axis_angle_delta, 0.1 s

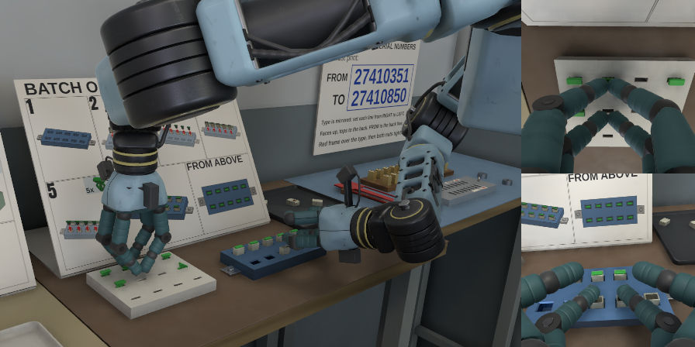R 366 -65 64, 92 -27 -29, -30 -95 -6, 37, tips 19 -26 111, 19 27 111, -19 17 131, -19 -16 131. L 510 157 39, 0 0 -100, -29 -96 0, 0, tips 18 7 132, 19 -8 131, -19 -7 132, -19 7 132. Base. Camera 2 727 394, 46 -84 -27, -86 -50 8

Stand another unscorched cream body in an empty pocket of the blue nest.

right position: 0.9 -3.9 1.2; rotation: 0.93 0.30 -0.22 16.2; gripper: 3.6; thumb: 0.0 0.0 0.0; index: 0.0 -0.1 -0.1; middle: 0.0 0.0 0.0; ring: 0.0 0.0 0.0
left position: 0.0 0.0 -0.1; rotation: 0.63 0.75 0.20 0.1; thumb: 0.0 -0.7 -0.3; index: 0.0 0.8 -0.4; middle: 0.0 0.9 -0.4; ring: 0.0 -0.9 -0.4
